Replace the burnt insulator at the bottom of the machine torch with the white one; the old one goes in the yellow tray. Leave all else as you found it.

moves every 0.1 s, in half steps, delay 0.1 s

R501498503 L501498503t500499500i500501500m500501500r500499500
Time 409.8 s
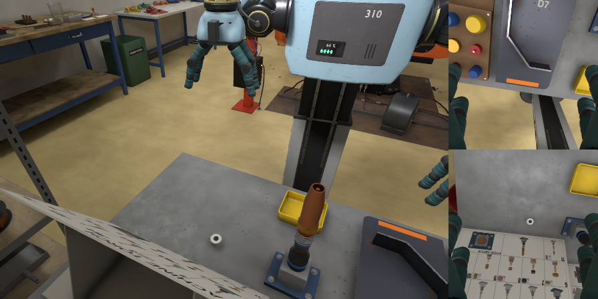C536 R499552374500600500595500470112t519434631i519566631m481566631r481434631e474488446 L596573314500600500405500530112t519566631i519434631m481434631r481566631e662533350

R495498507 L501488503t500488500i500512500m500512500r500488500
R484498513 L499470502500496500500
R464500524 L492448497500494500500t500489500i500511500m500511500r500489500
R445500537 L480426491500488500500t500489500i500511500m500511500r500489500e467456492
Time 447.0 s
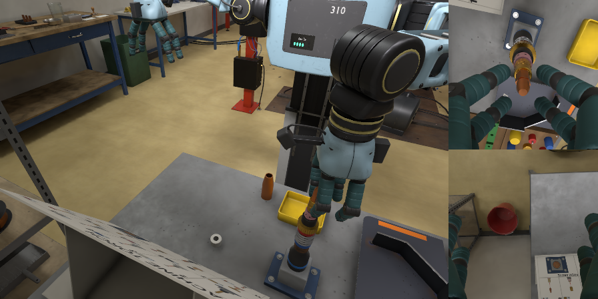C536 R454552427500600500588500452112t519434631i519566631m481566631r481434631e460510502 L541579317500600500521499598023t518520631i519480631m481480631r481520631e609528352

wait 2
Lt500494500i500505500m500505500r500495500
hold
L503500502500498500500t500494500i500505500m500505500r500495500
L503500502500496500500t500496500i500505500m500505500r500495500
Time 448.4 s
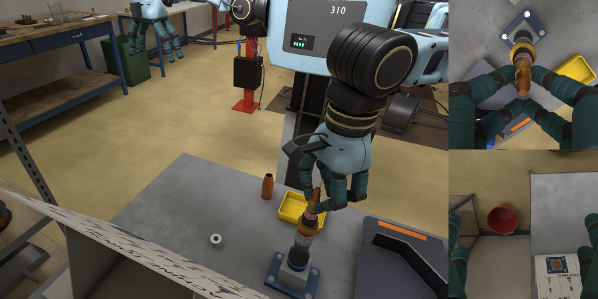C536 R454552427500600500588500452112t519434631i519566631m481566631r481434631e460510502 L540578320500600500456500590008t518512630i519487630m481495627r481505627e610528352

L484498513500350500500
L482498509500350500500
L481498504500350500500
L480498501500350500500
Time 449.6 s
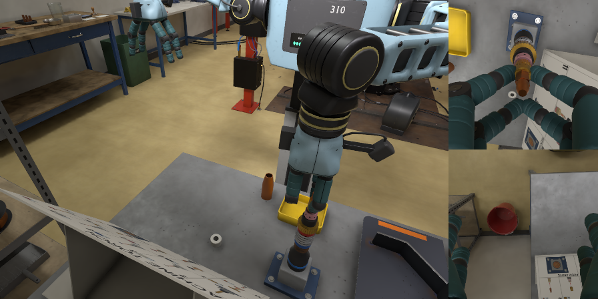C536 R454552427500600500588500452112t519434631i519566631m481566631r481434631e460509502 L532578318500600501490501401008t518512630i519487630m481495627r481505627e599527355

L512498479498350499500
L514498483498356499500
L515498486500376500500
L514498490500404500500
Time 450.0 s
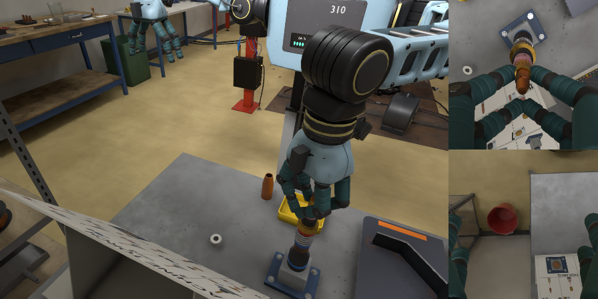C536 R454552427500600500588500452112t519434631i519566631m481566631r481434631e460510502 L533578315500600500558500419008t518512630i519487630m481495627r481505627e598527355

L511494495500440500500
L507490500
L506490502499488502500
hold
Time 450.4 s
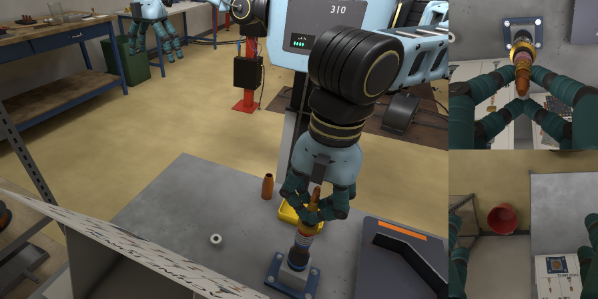C536 R454552427500600500588500452112t519434631i519566631m481566631r481434631e460510502 L534578314500600500587500451008t518512630i519487630m481495627r481505627e599526355

Lt501481491i499529483
L504498501500500500500
L503498502
hold
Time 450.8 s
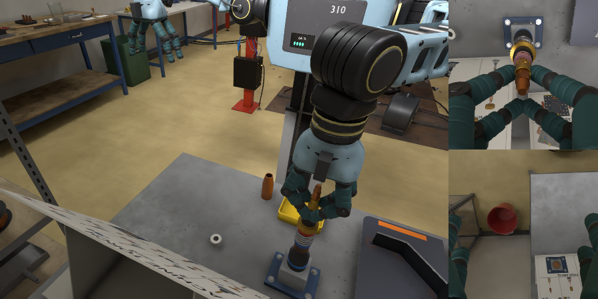C536 R454552427500600500588500452112t519434631i519566631m481566631r481434631e460510502 L534577314500600500588500452008t519512630i519487630m481495627r481505627e599526355

L500492510500504500500
L496482524500512500500
L486476549500526500500
L472478578500542500500
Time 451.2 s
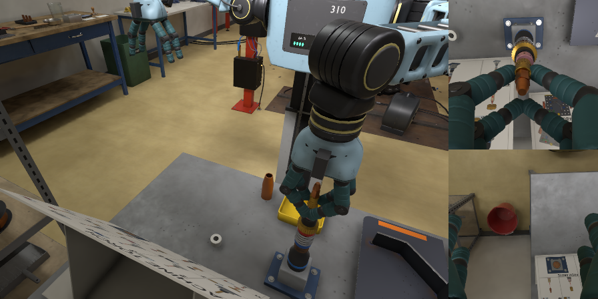C536 R454552427500600500588500452112t519434631i519566631m481566631r481434631e460510502 L534576315500600500587500450008t519512630i519487630m481495627r481505627e599526355

L461490605500558500500
L454502622502572501500
L454518629502582501500
L456534630503590499500
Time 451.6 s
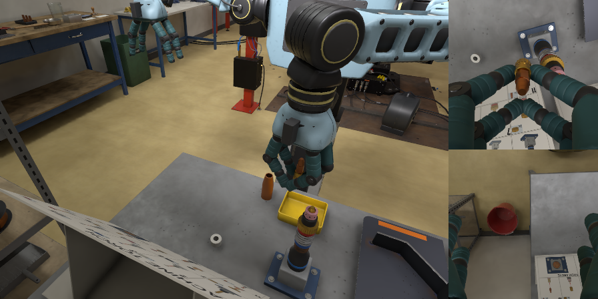C536 R454552427501600500588500452112t519434631i519566631m481566631r481434631e460510502 L527574332500600499566500425008t519512630i519487630m481495627r481505627e600525355

L459550630501596498500
L461562626503602499500e470520511
L463570623502604501500e465528512
L468578619502606501500e464534514
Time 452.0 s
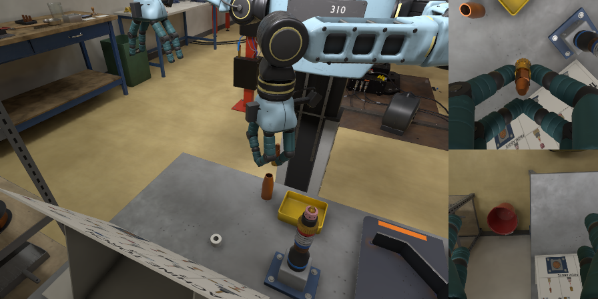C536 R454552427500600500588500452112t519434631i519566631m481566631r481434631e460509502 L521581349501600499525499403008t519512630i519487630m481495627r481505627e597527356

L472582617502606501500e460536516
L476588612502606501500e459542520
L478592609502604501500
L480596606502602501500
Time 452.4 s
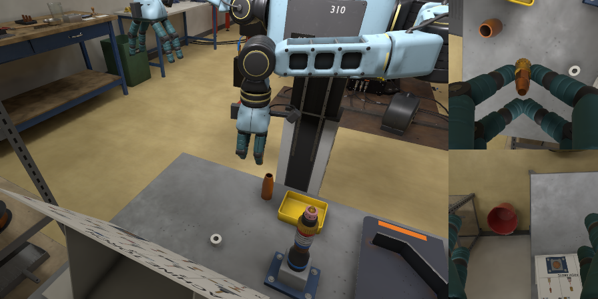C536 R454552427500600500588500452112t519434631i519566631m481566631r481434631e460509502 L515594368501600500467500406008t519512630i519487630m481495627r481505627e591532358

L483602598502596501500
L487610589502590501500
L493610570501576503500
L497604549499560502500
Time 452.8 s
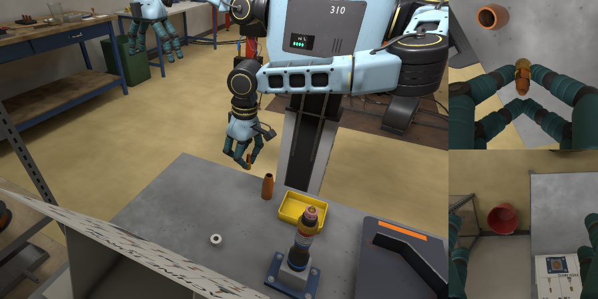C536 R454552427500600500588500452112t519434631i519566631m481566631r481434631e460509502 L512611384501600500422501437008t519512630i519487630m481495627r481505627e584540363

L501592530499542502500
L503580514
L504566505
L503550502
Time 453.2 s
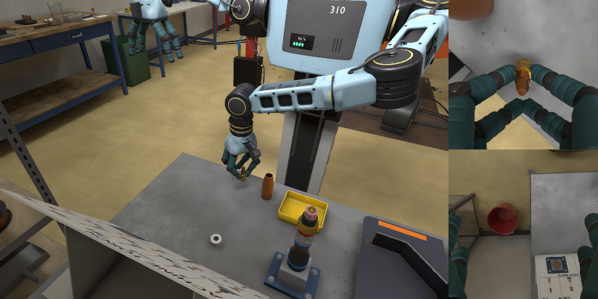C536 R454552427500600500588500452112t519434631i519566631m481566631r481434631e460509502 L511628391501600500408501462008t519512630i519487630m481495627r481505627e580550368

L503532499
hold
L503506499
hold
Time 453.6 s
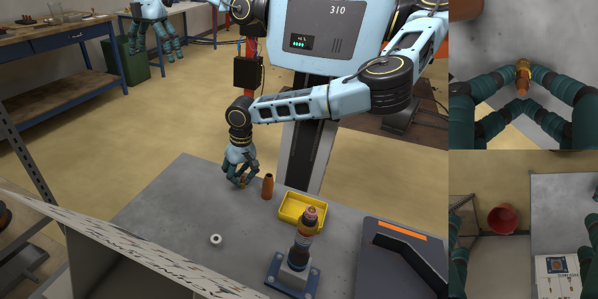C536 R454552427500600500588500452112t519434631i519566631m481566631r481434631e460509502 L512634391501600500407501462008t519512630i519487630m481495627r481505627e580552369

Lt499481492i501529483
Li501529483
Lt499486494i501523488m500515491r500485491
Lt500495498i500508497m500505498r500495498
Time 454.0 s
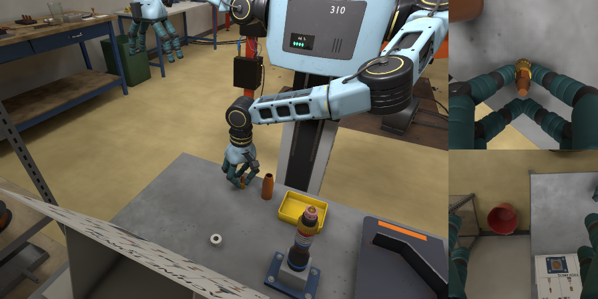C536 R454552427500600500588500452112t519434631i519566631m481566631r481434631e460509502 L512634391500600500407500462008t519512630i519487630m481495627r481505627e580552369

Lt501501500i500499500m500499500r500501500
Lt501503500i500497500m500497500r500503500
Lt501505500i500495500m500495500r500505500
Lt500507500i500493500m500490502r500509502
Lm500489502r500510502
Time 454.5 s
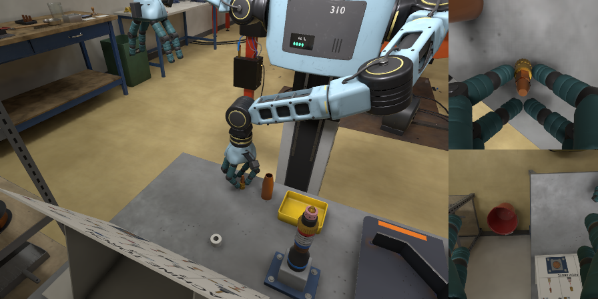C536 R454552427500600500588500452112t519434631i519566631m481566631r481434631e460509502 L512634391500600500407500462017t519516631i519483630m481491628r481509628e580552369

Li500497500m500491502r500509502
L503494502m500494502r500506502
L503476502r500504501
L503454499m500498501r500503501
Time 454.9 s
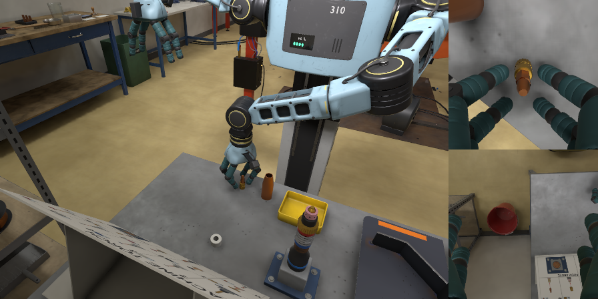C536 R454552427500600500588500452112t519434631i519566631m481566631r481434631e460509502 L512633391500600500407500462026t519521631i519479631m481480631r481519630e580551369

L503430499500502500500
L504412498500508500500m500499500
L510396482500526500500
L515384464500546500500
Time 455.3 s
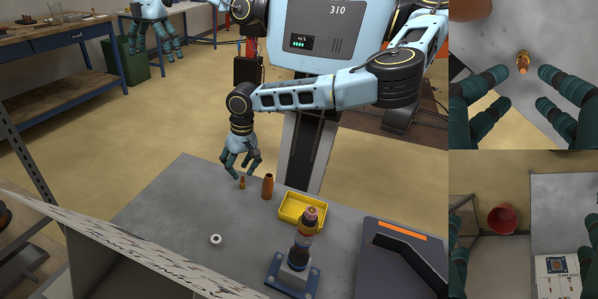C536 R454552427501600500588500452112t519434631i519566631m481566631r481434631e460509502 L512623390500600500407500464026t519521631i519479631m481480631r481521631e581547367

L524380441500568500500
L529382423500582500500
L535388407501592498500
L539394398501600498500
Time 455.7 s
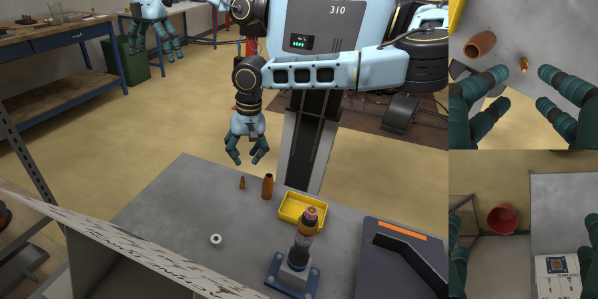C536 R454552427501600500588500452112t519434631i519566631m481566631r481434631e460509502 L515604381499600500400499499026t519521631i519479631m481479631r481521631e587537361

L542400390501606498500
L543404386500610500500
L545410383500612500500
L547416379498612499500
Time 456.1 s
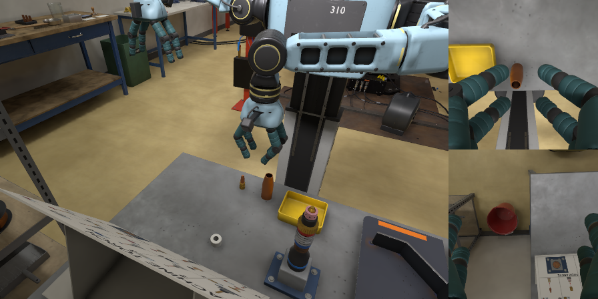C536 R454552427501600500588500452112t519434631i519566631m481566631r481434631e460510502 L521586361500600501421499561026t519521631i519479631m481479631r481521631e598528355

L548426375498610499500
L548436371498606499500
L551452367500600500500
L552470366500594500500
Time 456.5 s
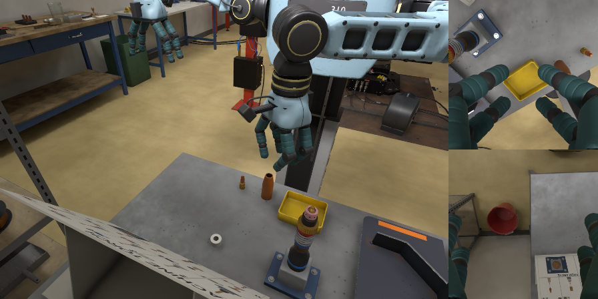C536 R454552427500600500588500452112t519434631i519566631m481566631r481434631e460510502 L528576343500600500462500593026t519521631i519479631m481479631r481521631e603525354

L551492370499584502500
L547512384497570501500
L534534416497548501500
L521554452497530501500
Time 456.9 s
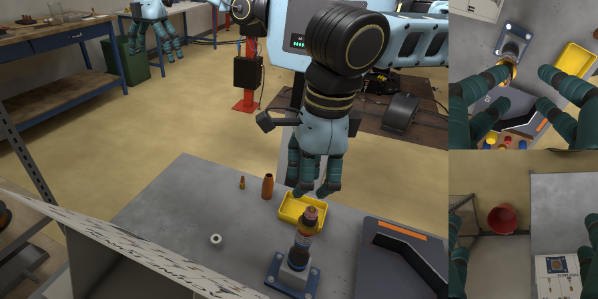C536 R454552427500600500588500452112t519434631i519566631m481566631r481434631e460510502 L535575323500600501506499600026t519521631i519479631m481479631r481521631e605525353

L509566480
L505570493
L503564499
L504554501
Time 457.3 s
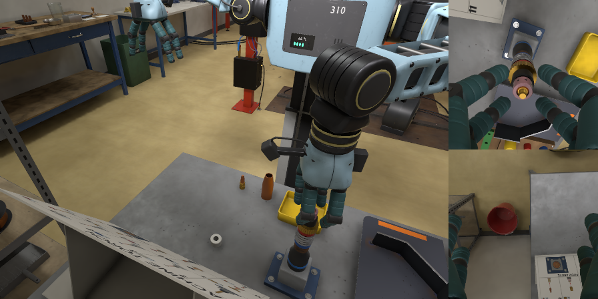C536 R454552427500600500588500452112t519434631i519566631m481566631r481434631e460510502 L536585318500600501515499599026t519521631i519479631m481479631r481521631e605530353

L503536502
hold
hold
hold
